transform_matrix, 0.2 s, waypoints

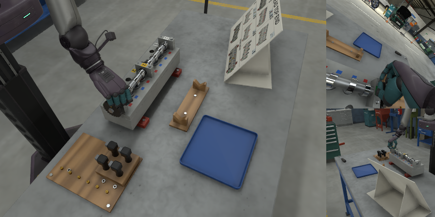R 534 22 1003, 3 0 -100, 98 -22 3, 0, tips 17 36 106, 18 58 108, 7 43 71, -10 40 64, -21 39 57. Base. Camera 909 -358 1568, -33 56 -76, 89 45 -5
matrix: 0.216 0.976 0.030 0.534 0.976 -0.216 -0.002 0.022 0.005 0.030 -1.000 1.003; gripper: 0.000; thumb: 0.017 0.036 0.106; index: 0.018 0.058 0.108; middle: 0.007 0.043 0.071; ring: -0.010 0.040 0.064; little: -0.021 0.039 0.057
base: 0.000 0.000 0.000

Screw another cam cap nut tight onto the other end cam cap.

matrix: 0.422 0.906 0.021 0.532 0.907 -0.422 -0.014 0.021 -0.004 0.025 -1.000 1.001; thumb: 0.020 0.055 0.094; index: 0.022 0.038 0.094; middle: 0.007 0.043 0.068; ring: -0.010 0.040 0.061; little: -0.020 0.040 0.055
